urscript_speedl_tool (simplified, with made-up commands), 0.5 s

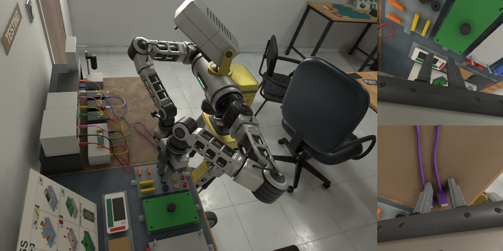R 20 889 785, 0 100 0, 54 0 84, 30. L 25 722 503, -22 97 -14, 54 0 -84, 26. Base. Camera 902, 11 69 72, 99 -15 0

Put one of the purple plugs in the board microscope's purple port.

right: speedl(in_tool([-0.023, -0.001, -0.001, -0.01, -0.01, 0.00]), a=5)
right: rq_move(158)
left: speedl(in_tool([0.000, 0.000, 0.000, 0.00, 0.00, 0.00]), a=5)
left: rq_move(196)
set_base([0.000, 0.000, 0.000])
